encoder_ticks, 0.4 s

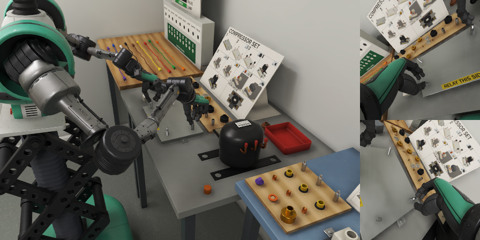R joints 43 46 -50 108 47 -60 14, 510 -120 865, 4 -1 -100, 82 58 2, 15, tips 16 32 124, 24 61 125, 7 63 125, -10 42 57, -22 42 52. L joints 41 42 -64 127 14 -93 76, 413 95 864, 1 1 -100, -99 -14 -1, 12, tips 14 -33 124, 24 -61 125, 7 -60 126, -10 -43 56, -22 -42 51. Torso joints 277. Base. Camera 127 -993 1485, 30 78 -55, 93 -36 -1
2533,2567,1478,3273,2580,1365,2202,15,16,32,124,24,61,125,7,63,125,-10,42,57,-22,42,52,2518,2522,1324,3497,2211,986,2909,12,14,-33,124,24,-61,125,7,-60,126,-10,-43,56,-22,-42,51,277,0,0,2048

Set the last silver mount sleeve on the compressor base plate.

2535,2631,1513,3276,2676,1365,2148,17,16,31,124,24,63,125,7,64,125,-9,39,64,-21,41,57,2619,2443,1317,3355,2308,1101,2736,23,15,-28,124,24,-66,125,7,-67,126,-10,-41,62,-21,-39,58,276,0,0,2048
